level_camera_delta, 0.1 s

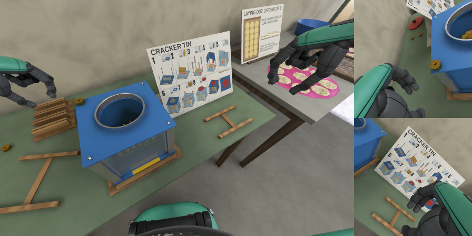R 253 173 244, -1 100 0, -58 0 81, 31, tips 15 24 124, 23 70 125, 7 70 125, -10 40 66, -22 39 59. L -372 246 261, 1 100 1, -51 1 -86, 33, tips 15 -22 125, 23 -70 125, 6 -71 125, -10 -40 66, -21 -39 60. Base. Head -7 42. Camera 474, 2 78 62, 100 -2 0

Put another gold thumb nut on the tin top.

R500500500t500500500r500500500l500500499 L435520489499478501500t500500500i500500500m500500500r500500500l500500500 B500500500 E500499
